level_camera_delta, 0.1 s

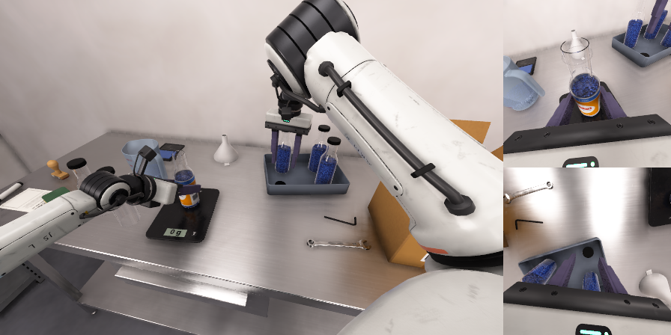R 108 363 551, 0 100 1, -91 0 41, 56. L -201 403 470, 28 60 75, 94 0 -35, 57. Camera 491, 0 58 82, 100 0 0

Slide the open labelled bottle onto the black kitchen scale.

R501458494500500500500 L500502499500500500490
